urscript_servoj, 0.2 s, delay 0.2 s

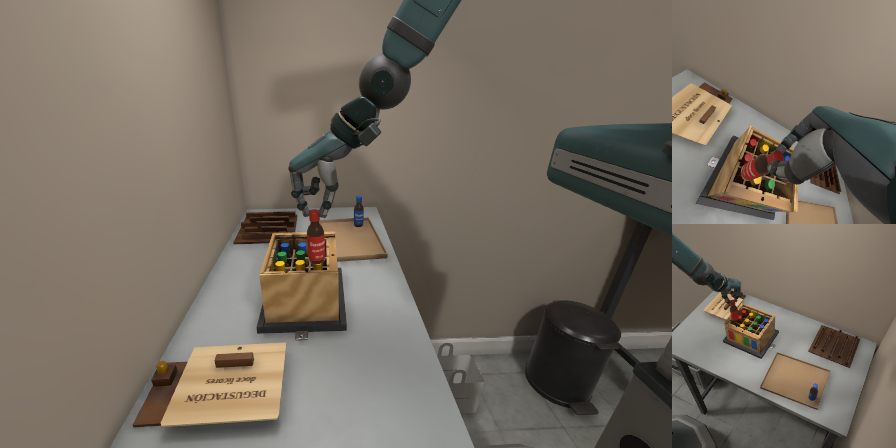R joints -73 39 111 -6 0, 208 549 1039, 0 0 -100, 29 96 0, 7, tips 16 30 124, 16 60 126, 7 44 68. Torso joints 810. Base. Camera -320 537 1254, 91 -5 -42, -6 -100 -1
servoj([-1.2808, 0.6795, 1.9288, -0.1118, -0.0002])
rq_move(237)
set_thumb([0.016, 0.030, 0.124])
set_index([0.016, 0.060, 0.126])
set_middle([0.007, 0.044, 0.068])
set_torso([0.810])
set_base([0.000, 0.000, 0.0000])

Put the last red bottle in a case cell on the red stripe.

servoj([-1.2864, 0.7679, 1.9116, -0.1831, 0.0042])
rq_move(255)
set_thumb([0.016, 0.037, 0.123])
set_index([0.016, 0.054, 0.124])
set_middle([0.006, 0.044, 0.068])
